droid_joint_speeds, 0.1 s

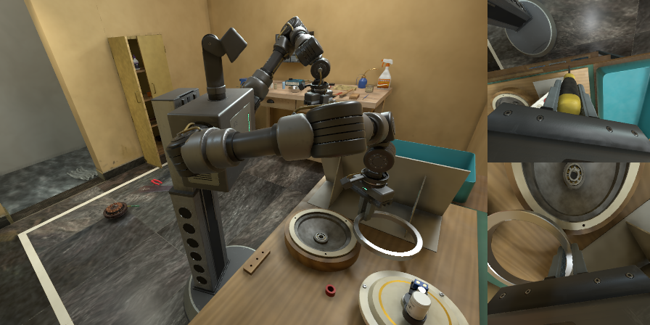R joints 108 11 -114 88 -70 20 127, 558 -110 112, -2 1 -100, -64 77 2, 13. L joints 149 37 -123 132 -64 38 136, 381 255 286, -1 0 -100, 71 71 0, 29. Torso joints 690. Base. Camera 410 -756 634, -31 82 -48, 95 31 -7

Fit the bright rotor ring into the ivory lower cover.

[0.11, 0.30, 0.13, 0.97, 0.13, -0.05, 0.10, 1.00, 0.02, 0.01, 0.00, -0.01, -0.01, 0.02, -0.01, 1.00, -0.008, 0.000, 0.000, 0.00]
